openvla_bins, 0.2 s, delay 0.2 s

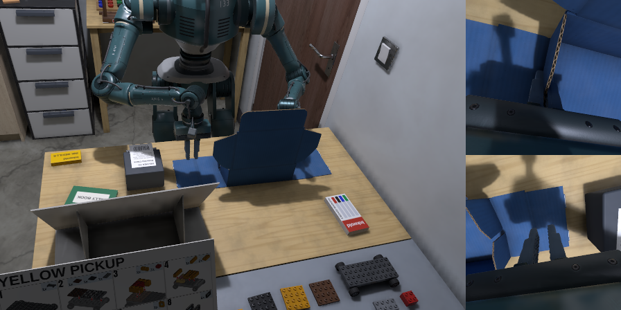R -136 1 1242, -8 84 54, -95 10 -29, 16. L 194 33 1381, 0 96 30, -96 9 -27, 3. Base. Camera 926, 12 -74 -66

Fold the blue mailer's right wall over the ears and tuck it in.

114 143 136 131 127 129 39 128 128 128 128 128 128 1 128 128 128
